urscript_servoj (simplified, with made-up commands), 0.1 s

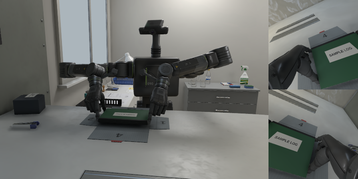R joints 96 78 -90 123 68 -64 71, 444 -301 28, 6 28 -96, 97 -26 -2, 67, tips 5 -12 122, 17 107 123, 5 33 86, -9 31 82, -19 32 77. L joints 109 13 -107 99 68 -57 98, 482 -90 28, -4 -29 -96, -100 8 1, 67, tips 6 13 122, 17 -106 124, 6 -33 87, -9 -30 82, -19 -32 77. Torso joints 381. Camera 1375 -188 346, -98 3 -21, 3 100 0
right: servoj([1.6811, 1.3582, -1.5779, 2.1391, 1.1886, -1.1221, 1.2341])
right: rq_move(77)
right: set_thumb([0.005, -0.012, 0.122])
right: set_index([0.017, 0.107, 0.123])
right: set_middle([0.005, 0.033, 0.086])
right: set_ring([-0.009, 0.031, 0.082])
right: set_little([-0.019, 0.032, 0.077])
left: servoj([1.9016, 0.2308, -1.8597, 1.7256, 1.1948, -0.9942, 1.7144])
left: rq_move(77)
left: set_thumb([0.006, 0.013, 0.122])
left: set_index([0.017, -0.106, 0.124])
left: set_middle([0.006, -0.033, 0.087])
left: set_ring([-0.009, -0.030, 0.082])
left: set_little([-0.019, -0.032, 0.077])
set_torso([0.381])

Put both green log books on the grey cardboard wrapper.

right: servoj([1.6765, 1.3514, -1.5784, 2.1460, 1.1810, -1.1092, 1.2468])
right: rq_move(78)
right: set_thumb([0.016, -0.012, 0.123])
right: set_index([0.020, 0.107, 0.124])
right: set_ring([-0.009, 0.030, 0.083])
right: set_little([-0.017, 0.032, 0.077])
left: servoj([1.8995, 0.2227, -1.8570, 1.7277, 1.1896, -0.9934, 1.7300])
left: rq_move(78)
left: set_thumb([0.018, 0.013, 0.123])
left: set_index([0.021, -0.107, 0.124])
left: set_little([-0.018, -0.033, 0.076])
